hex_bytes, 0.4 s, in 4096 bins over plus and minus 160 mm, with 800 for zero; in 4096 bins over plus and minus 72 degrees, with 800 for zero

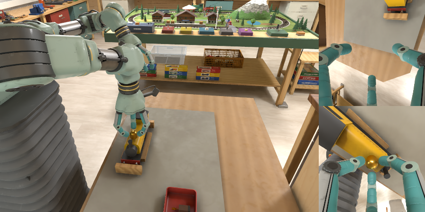R -90 456 553, 0 100 0, 6 0 -100, 30, tips 0 -23 146, 20 12 147, -20 12 147. L -71 369 830, 46 83 -30, -82 28 -50, 83, tips 0 50 147, 42 -25 146, -43 -25 146. Base. Camera 574, -1 55 84, 100 1 0

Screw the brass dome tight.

7FE8037FE8007FD26EC8A80080080080080080080080080080080080080080080069F800800800800800800800800800800800800
